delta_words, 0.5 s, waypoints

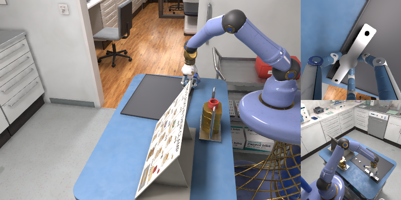R 199 756 1222, 0 100 1, -96 0 29, 36, tips 0 -33 146, 19 12 145, -18 12 145. Base. Camera 779, -2 57 82, 100 4 0

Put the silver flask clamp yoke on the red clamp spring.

R right 1 up 64 near 7 tipaway 0 close 15t500527489i474482482m525480482
